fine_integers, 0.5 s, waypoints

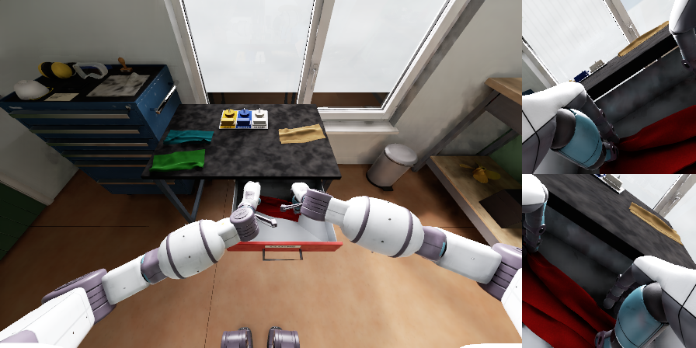R 575 -156 718, 1 0 -100, 100 -5 1, 39, tips 22 27 154, 30 86 155, 6 87 155. L 617 30 717, 41 0 -91, -91 1 -41, 0, tips 22 -47 154, 31 -64 155, 6 -63 154. Base. Head 0 52. Camera 199 0 1418, 62 0 -79, 0 -100 0
57473,-15556,71784,22634,21604,132,3880,2154,2730,15363,2959,8602,15492,594,8697,15475,61688,3026,71654,-19790,19930,-4332,0,2154,-4726,15387,3051,-6436,15532,555,-6283,15386,0,0,0,2,9073

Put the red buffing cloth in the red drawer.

57281,-15403,73015,23386,20737,220,1163,2162,4015,15324,2958,7282,15457,594,7385,15440,61682,3035,71632,-19792,19928,-4331,0,2235,-6149,14930,2945,-5340,15114,584,-6004,15244,1,7,0,-7,9066
